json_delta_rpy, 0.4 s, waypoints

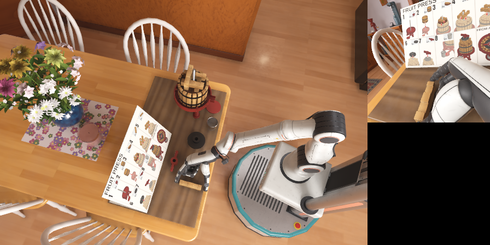R 509 352 804, -15 74 -65, 98 21 1, 86, tips 21 -7 177, 21 139 178, 9 61 105, -14 58 94, -30 56 84. Base. Camera 429 574 2086, 19 -35 -92, -88 -47 0

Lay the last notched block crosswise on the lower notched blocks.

{"arm": {"position": {"x": 0.6, "y": 0.4, "z": 0.6}, "rotation": {"roll": 0.0, "pitch": -0.1, "yaw": -0.1}, "grip": 0.51, "thumb": {"thumb_x": 0.1, "thumb_y": 11.7, "thumb_z": 0.1}, "index": {"index_x": 0.0, "index_y": -12.9, "index_z": 0.1}, "middle": {"middle_x": 0.0, "middle_y": 0.5, "middle_z": -0.6}, "ring": {"ring_x": -0.1, "ring_y": 0.1, "ring_z": -0.3}, "little": {"little_x": 0.2, "little_y": -0.2, "little_z": -0.6}}, "base": {"forward": -0.1, "left": 0.0, "turn_left": 0.0}}
